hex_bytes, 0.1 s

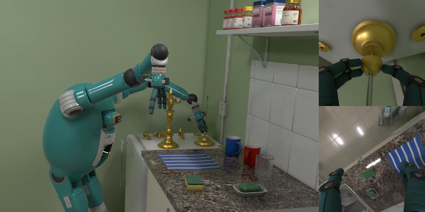R 3 266 1526, 0 100 0, 31 0 95, 126, tips 0 -75 146, 12 74 147, -12 74 147. L 329 552 2334, 42 89 -16, 29 4 96, 38, tips 0 28 130, 12 -28 131, -12 -26 131. Base. Camera 633, 1 17 99, 100 -4 0

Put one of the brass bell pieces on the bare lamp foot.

8008008008008008000008008008008008008008008008008197FF842800800800CFF800800800800800800800800800800800800
